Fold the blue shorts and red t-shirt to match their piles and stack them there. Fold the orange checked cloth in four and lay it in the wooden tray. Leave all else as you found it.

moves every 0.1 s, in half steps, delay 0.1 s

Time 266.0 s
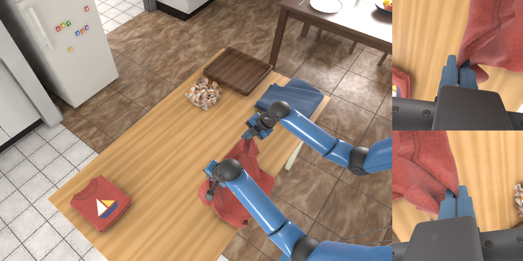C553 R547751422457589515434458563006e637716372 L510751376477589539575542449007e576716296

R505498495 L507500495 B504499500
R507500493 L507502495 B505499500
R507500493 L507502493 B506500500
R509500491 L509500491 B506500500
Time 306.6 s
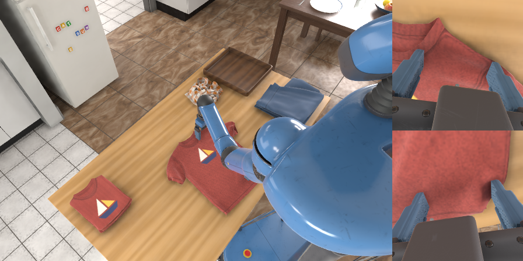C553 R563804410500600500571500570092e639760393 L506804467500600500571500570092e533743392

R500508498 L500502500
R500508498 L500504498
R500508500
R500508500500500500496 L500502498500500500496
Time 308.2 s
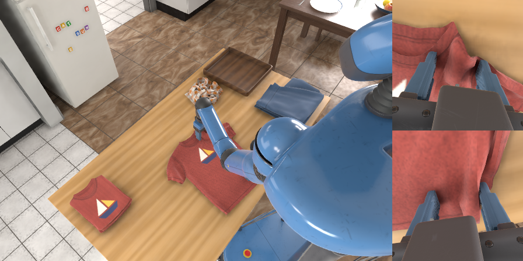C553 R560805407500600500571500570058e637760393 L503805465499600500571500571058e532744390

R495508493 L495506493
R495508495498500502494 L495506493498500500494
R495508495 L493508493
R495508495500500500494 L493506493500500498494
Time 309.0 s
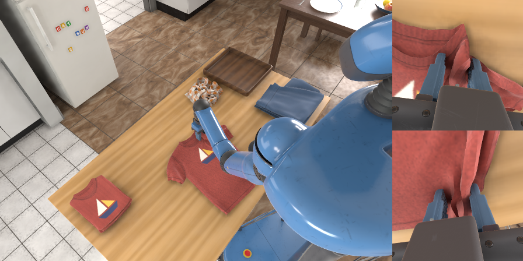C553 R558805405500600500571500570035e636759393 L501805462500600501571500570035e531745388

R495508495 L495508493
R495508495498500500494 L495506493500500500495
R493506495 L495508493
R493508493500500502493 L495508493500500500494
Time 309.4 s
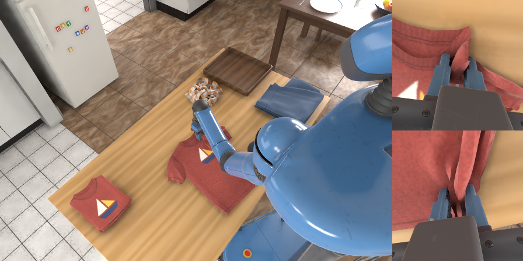C553 R557805404500600500571499570024e635759393 L500805461500600501571500570023e531745388

R495508493 L493508493
R497508495498500500493 L495508493498500500494
R495508495 L493508493
R495508493500500500496 L493508493500500500496
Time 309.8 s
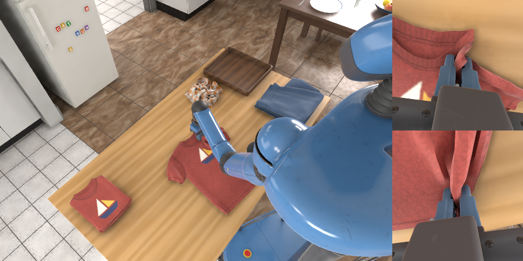C553 R556805403500600500571500570012e634759393 L499805460500600500571500570012e531746387

R495508493 L495508493
R497508495 L495508493
L497508495498500500500
hold
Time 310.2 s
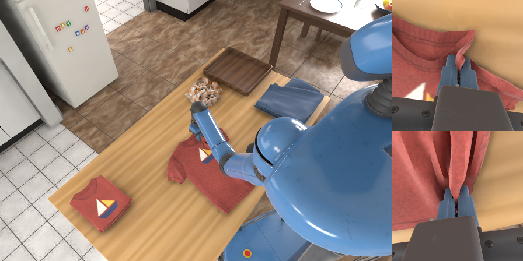C553 R555805402500600501571500570008e634759393 L498805459500600501571500570008e531746386

R498510500
hold
R498508500
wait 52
R498506500495500503500 L498506498498500500500
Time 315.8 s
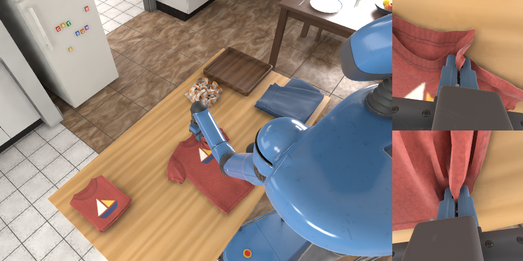C553 R555805402500600501571500570008e633759393 L498805459500600500571500570008e531746386

R498502500491500507500 L498504498495500503500
R498500498489500508500 L496500497493500505500
R496496497486500512500 L495494495491500507500
R496492499484500514500 L491488493488500510500
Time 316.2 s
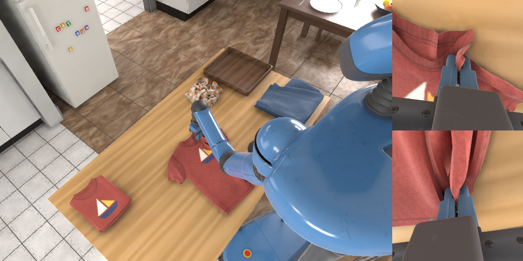C553 R555804401494600494571508570008e635759393 L498805459497600497571504570008e531746387

R496490497484500514500 L490482488490500513500
R495488495486500516500 L486478484490500515500
R495486493486500516500 L483476479490502515500
R495486493486500516500 L479472477490502517500
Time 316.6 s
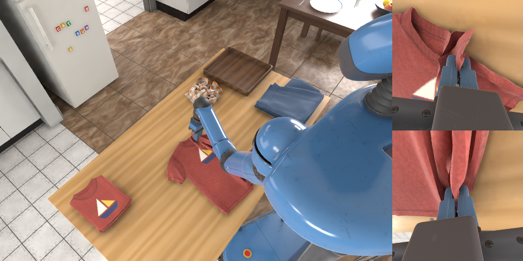C553 R554802401483597482569525568008e639760393 L495801456487599489570517569008e532745388

R495488495486500514500 L478470473491500519500
R493486495486500514500 L478470473491502519500
R493486493486500514500 L478470473489502519500
R495486493486500514500 L479470475489502519500
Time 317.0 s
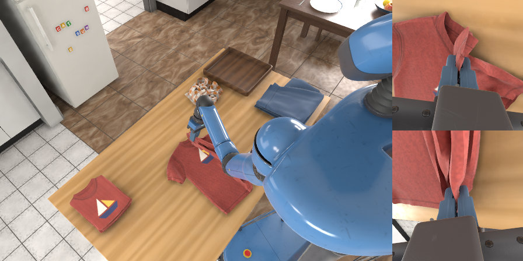C553 R552799399472592472565540565007e643760392 L490794450473595483568531567007e533747386

R493486495486500514500 L481470477489502519500
R493486495486500516500 L483468477489502519500
R493486493486500514500 L483466477490502517500
R493488493486500514500 L483464475488502516500
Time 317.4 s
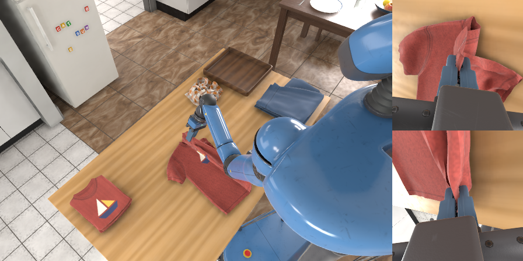C553 R551796398462584462560554559007e646760391 L486787445460589476563545563007e535748385

R493488493486500514500 L481462475489502519500
R493486493486500514500 L483462475489504519500
R491484495486500514500 L485462478488504516500
R495488495488500510500 L486468482490502513500
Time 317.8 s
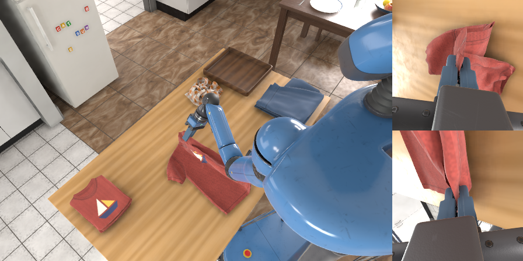C553 R549793397453575453553566553007e648760391 L482778439448580470558559557007e537749383

R497492495493500507500 L490478486495502509500
L495488493497500506500
hold
hold
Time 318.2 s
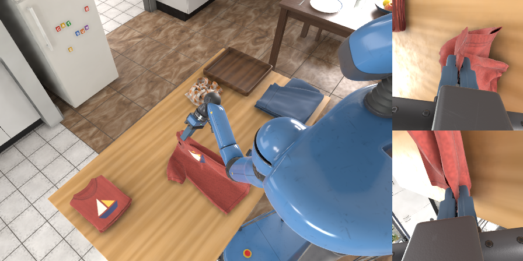C553 R548791396450571450550571550007e648760390 L480774437443576468555564554007e537749382

hold
R500500500
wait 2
R498498498500502502500 L497496495500502502500
R496496497499502504500 L493494491501504504500
R495492495499504504500 L492492487505506505500
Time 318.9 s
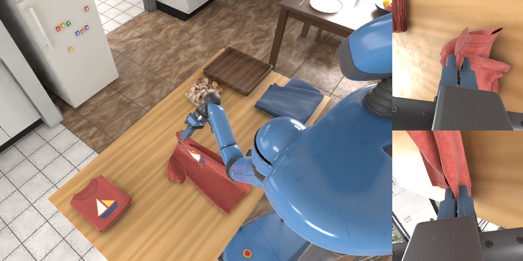C553 R548791396449570450550571549007e649760390 L479774437442575468554565554007e537749382

R491490493501506506500 L490490482505508505500
R491490493501506506500 L487488480505508507500
R491490493501504506500 L487486480507508507500
R491490493501504506500 L486486482507508507500
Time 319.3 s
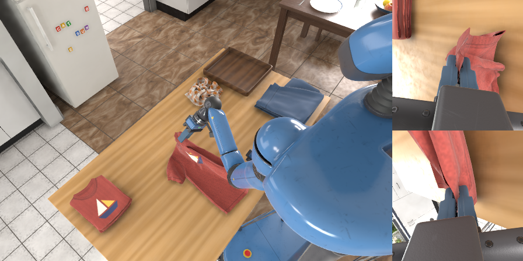C553 R546789395445568453549573548007e650760389 L477771433437574475555564553007e539752377

R491490495501506506500 L488488484505506507500
R492492497 L490490486503506507500
R497496495499502504500 L493492489503504505500
R498498498
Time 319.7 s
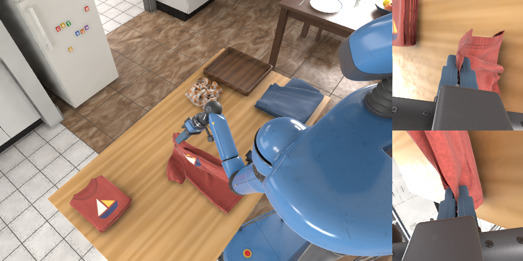C553 R544787394441567455548574547007e651760389 L474769429433572481554565553007e540755371

hold
hold
hold
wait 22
L500498500497500504500
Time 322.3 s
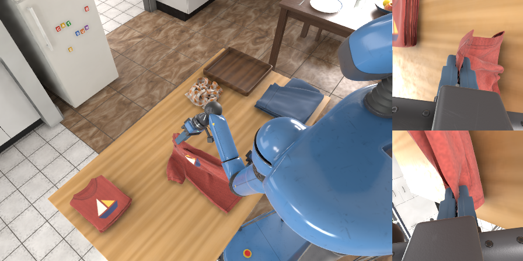C553 R544787393440566455547575547007e652760389 L474769429433572482554565553007e540755370

R498498498495500503500 L500498500493500507500
R498498498493500507500 L500500500488502510500
R500500500493500507500 L500502500488502514500
R500500500491500509500 L500502500486500516500
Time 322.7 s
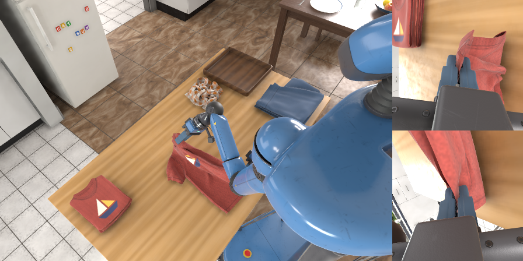C553 R544787393438563453545577545007e653760388 L474769429429567479551570550007e541755370

R498500500491500509500 L502502502486500514500
R500502498491500509500 L502504502486500514500
R500502498491498509500 L502506502486500514500
R500502498491498509500 L502506502486500514500
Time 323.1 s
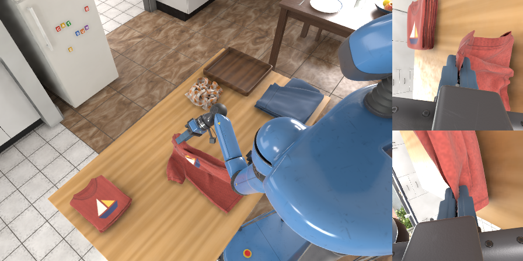C553 R543787393434556449540583539007e654760388 L474770429422556472543580541007e542755371

R500502500491500509500 L500506502486500514500
R500502500488500510500 L502510502486500514500
R500504500488498510500 L504514503486498514500
R502508500488498510500 L503520505486498514500
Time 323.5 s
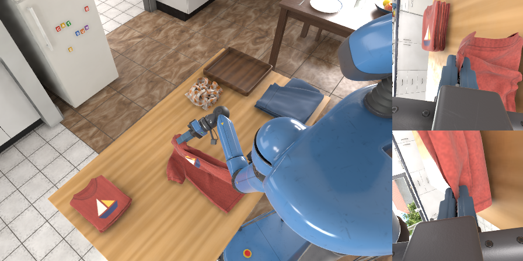C553 R543788393431547444533588533007e654760387 L475772430417544466533589532007e543754373

R502510500486500512500 L505526507484498514500
R504512501489500508500 L507530509488498510500
R504512501495498505500 L507528511493500507500
R504510503 L510526514
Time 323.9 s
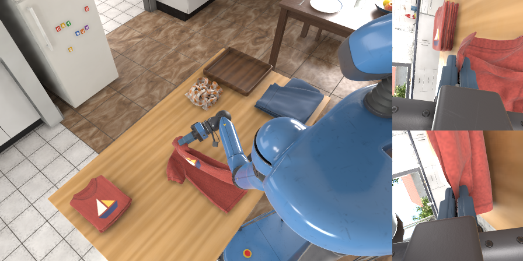C553 R544790393428536440526593525007e654760387 L476777431413531461523594523007e543753377

R506508503498498500500 L514524518
R507508505 L515520520
R507510505500498500500 L517520523
R507510505500498500500 L517520521
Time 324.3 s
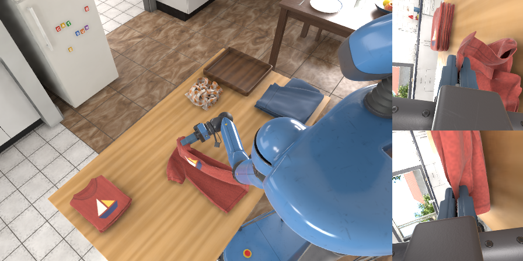C553 R545792394429534439525594524007e653760387 L478783435413529461522595521007e543751381

R507508505500498498500 L517518523500500498500
R507506505 L517518523502500498500
R507506505 L517516523503500496500
R509506505500498498500 L519516523503500496500
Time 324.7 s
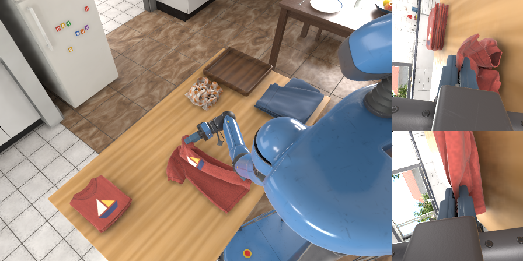C553 R547794395430535438525594524007e653760387 L482787440413530461522595522007e544747387

R509506505 L519516523505500497500
R509506507502498498500 L519516523505500497500
R509508507503498496500 L519516523505500495500
R509506507503496494500 L519518523505500493500
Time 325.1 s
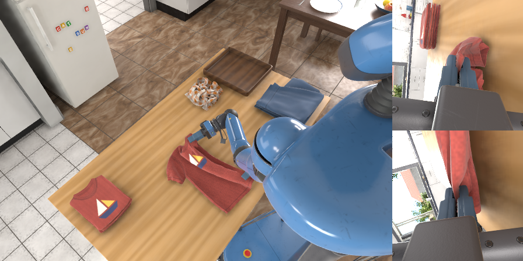C553 R549796396431536437526593525007e652760387 L486791446414533461525594524007e545743394

R511506508503496494500 L519516523507500493500
R511508510505496495500 L519516523509500491500
R511508510505498495500 L521516523510500489500
R511506510505498495500 L521516525510500489500
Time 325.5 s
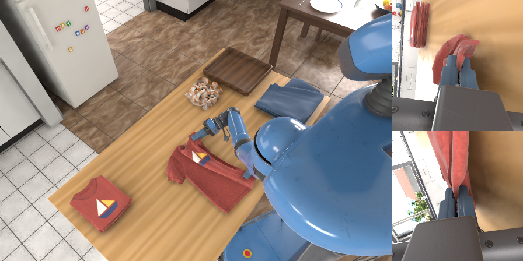C553 R551798398435541436529591529007e651760387 L491795451416540463530591529007e546739399

R513508508505498493500 L521518525510500489500
R511508510507500493500 L521516525510500489500
R511508510507500495500 L519516523512500490500
R509508507505500495500 L516514518509500491500
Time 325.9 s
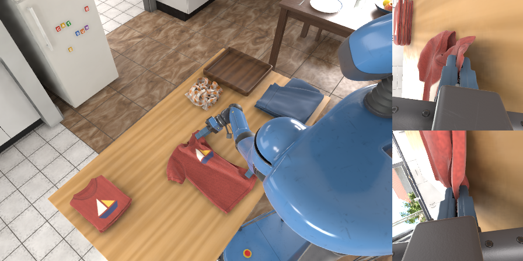C553 R554799401437547438533588533007e652760387 L496799456419549466537586536007e547735404

R505506505505500495500 L512510512507500493500
L507504507
hold
hold
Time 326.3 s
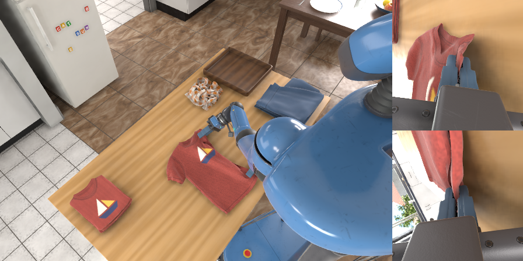C553 R555801402439551439536586536007e652760387 L498801459422554469541582540007e547734406

hold
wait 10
R504500499 L500500502
R506500499 L499500504
R506500499 L499500506
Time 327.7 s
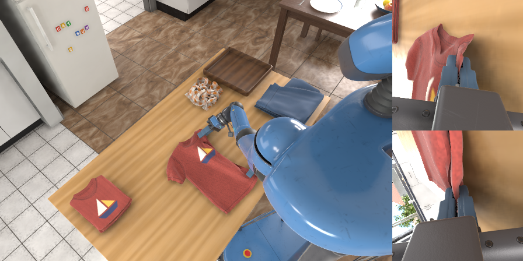C553 R555801402439551439536586536007e652760387 L498801460422554469541582540007e547733406

R506500499500500502500 L499500506
hold
R504500501498502500500 L501500504
hold
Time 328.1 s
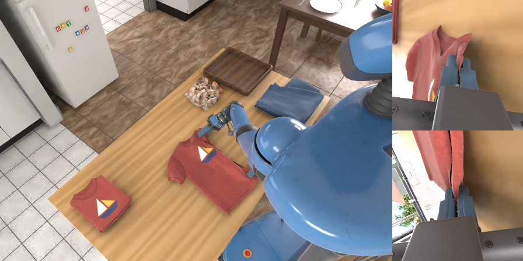C553 R556801402438550439535587535007e653760386 L498801461422554469541582540007e547731409

R502498500500500500500
hold
hold
R500500498
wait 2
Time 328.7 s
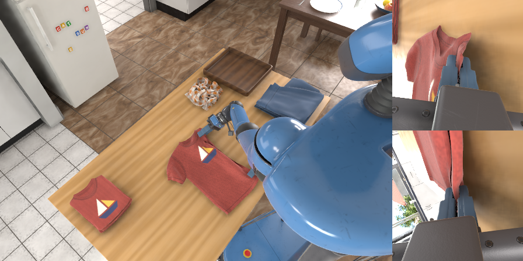C553 R557801402438550439536587535007e653760386 L498801461422554469541582540007e547729410

hold
R498496498500500500504 L498496498500500500504
R496492497500500500516 L497492495500500500516
R497490495 L495490495
R497490495500498500527 L495490495500500500519
